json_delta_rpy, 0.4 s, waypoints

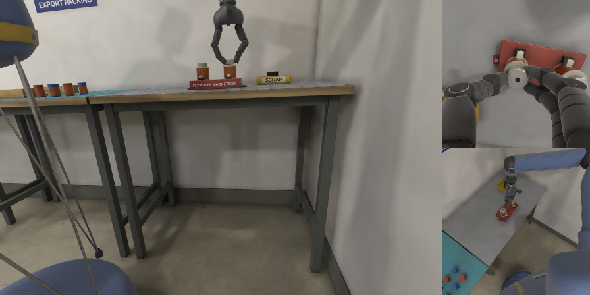R 755 -191 911, 1 0 -100, -58 82 0, 27, tips 0 -25 176, 15 24 178, -15 24 178. Base. Camera 12 -720 845, 74 60 -31, 61 -79 -5

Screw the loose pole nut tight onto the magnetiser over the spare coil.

{"arm": {"position": {"x": -1.3, "y": -0.5, "z": -0.7}, "rotation": {"roll": 0.3, "pitch": 0.3, "yaw": -42.7}, "grip": 0.08, "thumb": {"thumb_x": 0.0, "thumb_y": 14.8, "thumb_z": -5.3}, "index": {"index_x": 0.0, "index_y": -10.9, "index_z": -2.8}, "middle": {"middle_x": 0.0, "middle_y": -11.5, "middle_z": -3.7}}, "base": {"forward": 0.0, "left": -0.1, "turn_left": 0.0}}
